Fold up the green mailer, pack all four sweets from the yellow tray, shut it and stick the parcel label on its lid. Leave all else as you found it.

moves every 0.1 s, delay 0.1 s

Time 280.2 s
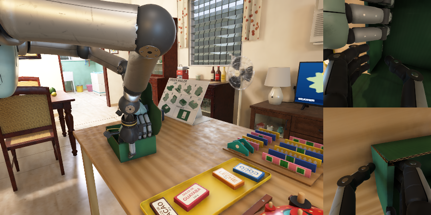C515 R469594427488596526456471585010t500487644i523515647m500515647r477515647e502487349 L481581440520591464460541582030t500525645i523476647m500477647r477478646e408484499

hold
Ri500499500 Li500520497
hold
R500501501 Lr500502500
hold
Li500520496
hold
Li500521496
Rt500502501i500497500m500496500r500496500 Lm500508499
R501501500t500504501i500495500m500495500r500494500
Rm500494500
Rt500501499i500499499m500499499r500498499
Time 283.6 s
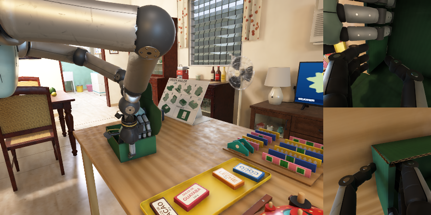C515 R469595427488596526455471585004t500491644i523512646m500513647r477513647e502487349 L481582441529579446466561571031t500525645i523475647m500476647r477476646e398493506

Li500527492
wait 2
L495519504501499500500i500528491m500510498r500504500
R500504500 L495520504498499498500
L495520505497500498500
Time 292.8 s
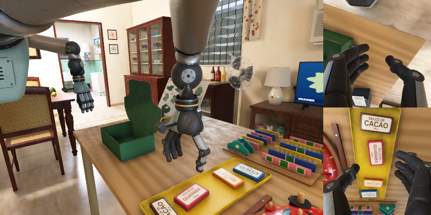C515 R525571367499600500435500576072t500454645i523544646m500544647r477545647e517474300 L400561490507600494426510566034t500526645i523475647m500475647r477475647e325467495

R503528501
R499518499
hold
hold
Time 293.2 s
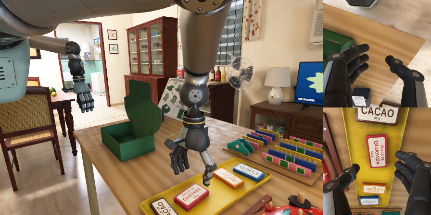C515 R527581368500600500435500576072t500454645i523544646m500544647r477544647e519476304 L400561490508600494426510566034t500526645i523475647m500475647r477475647e325466495

R499499499
R499502499
R499515499
R499528499500501500500
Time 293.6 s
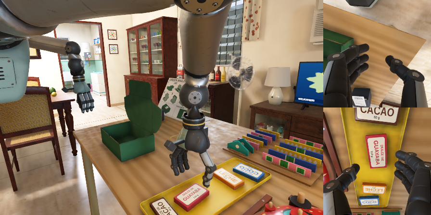C515 R527584368500600500435500576072t500454645i523544646m500544647r477544647e519476304 L400561490508600494426510566034t500526645i523475647m500475647r477475647e325467495

R498531499
R499527499
R499521499
R499515499501500500500
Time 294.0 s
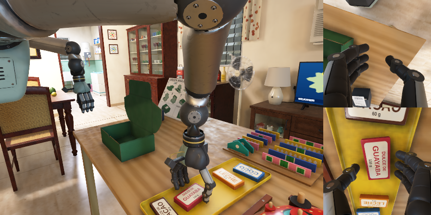C515 R527596368500600500436500577072t500454645i523544646m500544647r477544647e520480309 L400561490508600494426510566034t500526645i523475647m500475647r477475647e325467495

R499508499
hold
hold
Rm500501500
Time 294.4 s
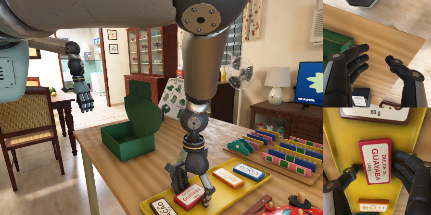C515 R527598368500600501436499577071t500454645i523544646m500543646r477544646e520481309 L400561490508600494426510566034t500526645i523475647m500475647r477475647e325467495

Rt500502500i500498500m500498500r500498500
Rt500505500i500495500m500495500r500495500
hold
Rt500505500i500495500m500495500r500495500
Rt500505500i500495500m500495500r500495500
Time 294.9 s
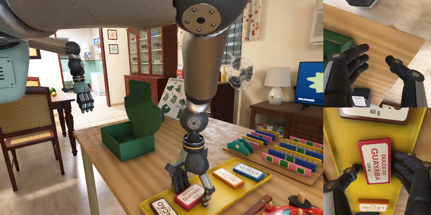C515 R527598368500600501436499577067t500457645i523541646m500541646r477541646e520481309 L400561490508600494426510566034t500526645i523475647m500475647r477475647e325467495

Rt500505500i500495500m500495500r500495500
Rt500505500i500495500m500495500r500495500
Rt500505500i500495500m500495500r500495500
Rt500505500i500495500m500495500r500495500
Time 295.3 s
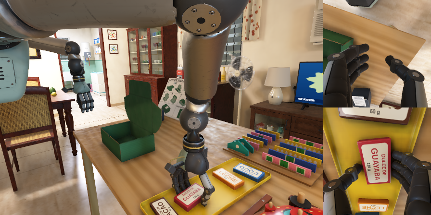C515 R527598368500600501436499577059t500460645i523537646m500537646r477537646e520481309 L400561490508600494426510566034t500526645i523475647m500475647r477475647e325467495

Rt500505500i500495500m500495500r500495500
Rt500505500i500495500m500495500r500495500
Rt500505500i500495500m500495500r500495500
Rt500501500r500495500
Rt500505499i500498500m500498500r500498500
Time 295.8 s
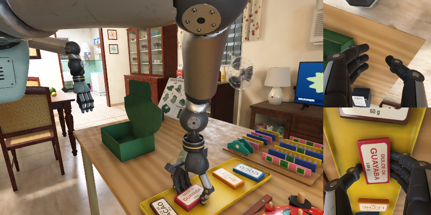C515 R527598368500600501436499577051t500463645i523532646m500532646r477533646e520481309 L400561490508600494426510566034t500526645i523475647m500475647r477475647e325467495

Rt500515497i500494499m500494499r500494499
Rt500524494i500490498m500490498r500490498
Rt500525494i500488498m500488498r500488498
Rt500525493i500487497m500487497r500487497
Ri500486497m500486497
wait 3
R499490497
R499475497
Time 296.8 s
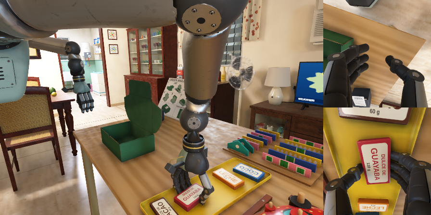C515 R527596368500600500436500577049t500465644i523532646m500532646r477532646e520480308 L400561490508600494426510566034t500526645i523475647m500475647r477475647e325467495

R500458500
R499449501
R495450504
R491456510
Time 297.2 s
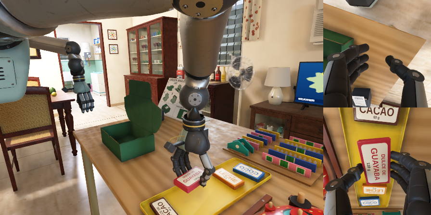C515 R526577368500600501436499577049t500465644i523532646m500532646r477532646e518476301 L400561490508600494426510566034t500526645i523475647m500475647r477475647e325466495

R485469520499501500500
R478481530e510490531
R471491538500501500500e512489541
R467496543500501500500
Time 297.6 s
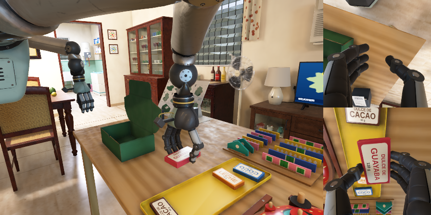C515 R518568381500600500437500578049t500465644i523532646m500532646r477532646e521472312 L400561490507600494426510566034t500526645i523475647m500475647r477475647e325467495

R465499544500501500500
R466499543500501500500
R466498543500501500500
R467499543e497491559
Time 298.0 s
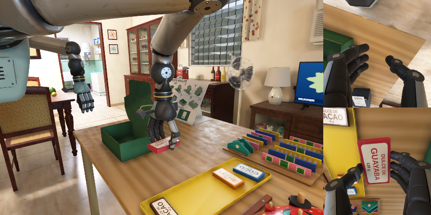C515 R504568400500600500438500579049t500465644i523532646m500532646r477532646e524471335 L400561490508600494426510566034t500526645i523475647m500475647r477475647e325466495

R466499544501501500500e493487559
R467498544501502500500e489492556
R467499543e485499555
R467499543500501500500e482502554
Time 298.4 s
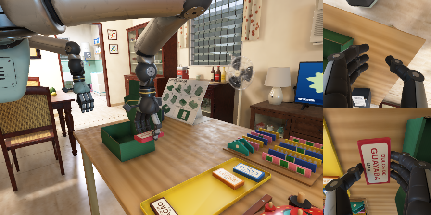C515 R489568420500600500440500580049t500465644i523532646m500532646r477532646e520467361 L400561490508600494426510566034t500526645i523475647m500475647r477475647e325467495

R467499542e479500551
R467499543501501500500e474493550
R468499543501502500500e471492547
R468498543e470500544
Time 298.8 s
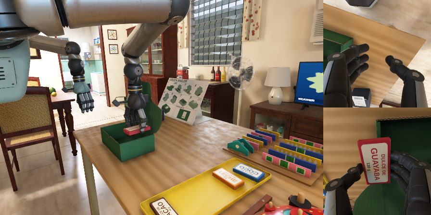C515 R475568440500600500441500581049t500465644i523532646m500532646r477532646e509465382 L400561490508600494426510566034t500526645i523475647m500475647r477475647e325467495

R468500542e468504541
R470503539501501500500
R476512531
R483523522
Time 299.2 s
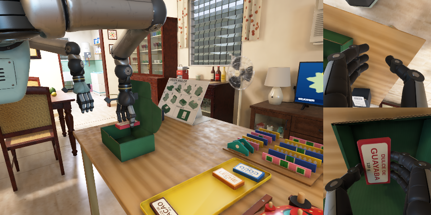C515 R463570457500600500442500582049t500465644i523532646m500532646r477532646e496468399 L400561490508600494426510566034t500526645i523475647m500475647r477475647e325467495

R491538511
R497545504
R499544499
R500537498
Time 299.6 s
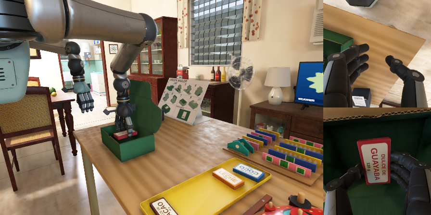C515 R460588461500600500442500582049t500465644i523532646m500532646r477532646e491481404 L400561490508600494426510566034t500526645i523475647m500475647r477475647e325467495

R500529498
R500521498
R500510498
R500502499
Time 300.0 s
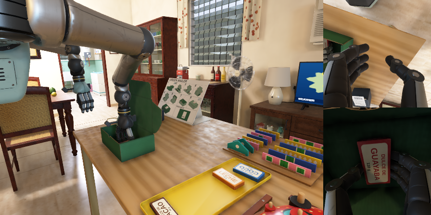C515 R460598461500600500442500582049t500465644i523532646m500532646r477532646e489487404 L400561490508600494426510566034t500526645i523475647m500475647r477475647e325467495

hold
R501501498
Rt500519496i500491499m500491499r500490499
Rt500506499i500497500m500497500r500497500
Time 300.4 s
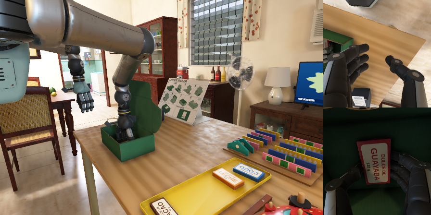C515 R460598461500600501442499582049t500465645i523532646m500532646r477532646e489487404 L400561490508600494426510566034t500526645i523475647m500475647r477475647e325467495

Rt500499500i500501500m500501500r500501500
R500500499
R500497499i500501500m500501500r500501500
R500483499t500500499i500502500m500502500r500501500
R500466498t500498500i500503500m500503500r500503500
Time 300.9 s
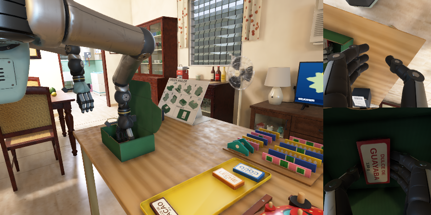C515 R460597461500600500442500582053t500462645i523533646m500533646r477534646e490486404 L400561490508600494426510566034t500526645i523475647m500475647r477475647e325467495

R501450498t500494500i500508500m500508500r500508500
R502444495r500507500
R509449486499496500500e514466488
R517463475499490500500e522471479
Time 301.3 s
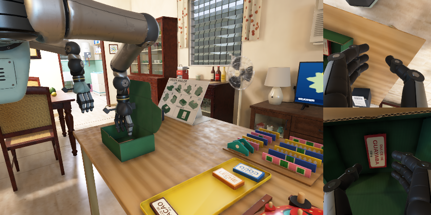C515 R461576460500600501442499581064t500458645i523540646m500540646r477540646e495472400 L400561490508600494426510566034t500526645i523475647m500475647r477475647e325467495

R528480462500485500500e529480469
R536492451500481501500e534486459
R539497446499479501500
R539498446499478500500
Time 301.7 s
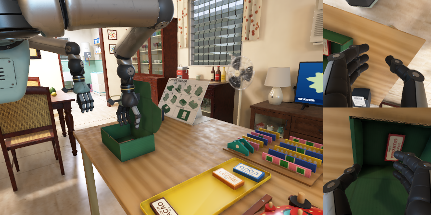C515 R474568442500600501424500565066t500457645i523541646m500541646r477541646e510465381 L400561490508600494426510566034t500526645i523475647m500475647r477475647e325467495

R538499446499478500500
R539499446499478500500
R540499449500479500500e519493445
R542499453500479500500e514493446
